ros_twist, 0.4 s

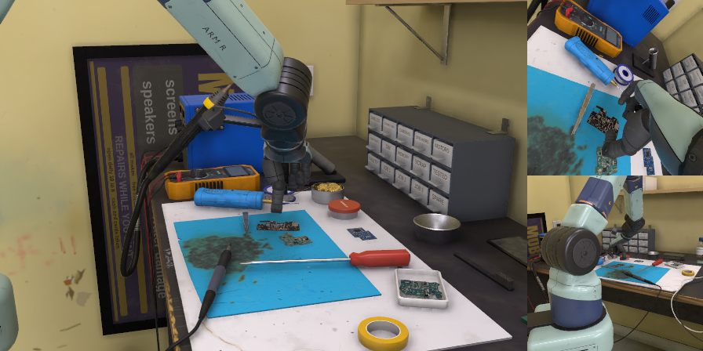R 259 472 39, 0 1 -100, -47 88 1, 31, tips 16 15 108, 16 79 108, 6 43 74, -10 40 66, -21 39 59. Camera 708 -296 357, -50 82 -28, 85 52 -1

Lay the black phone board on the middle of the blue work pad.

twist: {linear: {x: 0.001, y: -0.001, z: -0.072}, angular: {x: 0.00, y: 0.00, z: 0.02}}
gripper: {position: 0.032}
thumb: {thumb_x: 0.000, thumb_y: 0.000, thumb_z: 0.000}
index: {index_x: 0.000, index_y: 0.000, index_z: 0.000}
middle: {middle_x: 0.000, middle_y: 0.000, middle_z: 0.000}
ring: {ring_x: 0.000, ring_y: 0.000, ring_z: 0.000}
little: {little_x: 0.000, little_y: 0.000, little_z: 0.000}
